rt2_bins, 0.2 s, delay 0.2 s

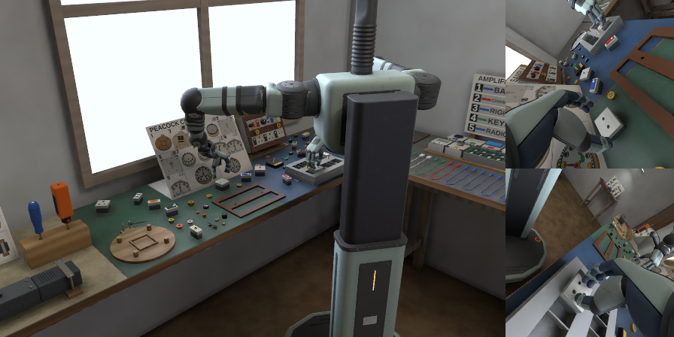R 434 14 63, 1 0 -100, -56 83 0, 19, tips 13 24 103, 20 55 104, 5 57 105, -8 34 56. L 417 413 71, 0 0 -100, -65 76 0, 58, tips 13 -4 104, 20 -75 105, 6 -74 105, -8 -34 55. Base. Camera -1217 537 800, 91 -14 -40, -16 -99 -2

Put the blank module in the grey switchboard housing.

0 128 128 135 128 128 128 144 127 126 128 128 128 128 128 129 129 128 128 128 129 127 126 128 128 128 71 128 128 128 128 128 128 128 128 128 128 128 128 128 128 128
